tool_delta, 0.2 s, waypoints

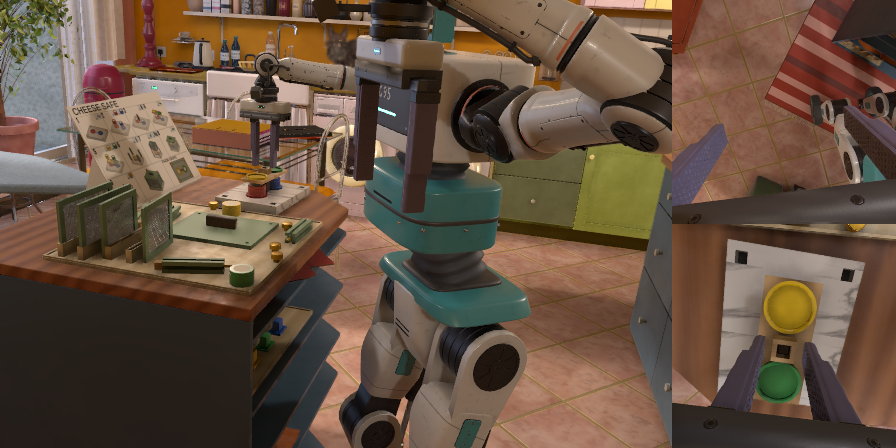R -175 386 1647, 0 100 -2, -94 1 34, 41. L 69 185 706, 0 100 0, -35 0 94, 128. Base. Camera 1356, 2 32 95, 100 -5 0

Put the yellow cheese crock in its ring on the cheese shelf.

R522501488499505503522 L500500501 B500500500
